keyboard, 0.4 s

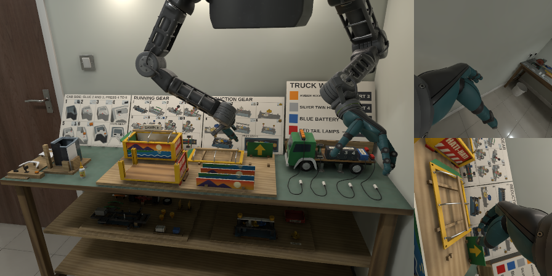R 107 492 1273, 52 80 29, -39 -8 92, 21, tips 15 29 125, 23 65 125, 6 64 125, -10 41 66. L 354 317 649, -45 67 -59, -85 -12 51, 96, tips 15 12 123, 21 -106 124, 4 -106 125, -13 -107 122. Base. Camera 642, -1 36 93, 100 3 0

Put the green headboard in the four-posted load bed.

R> d77 r6 w47 e19 l1
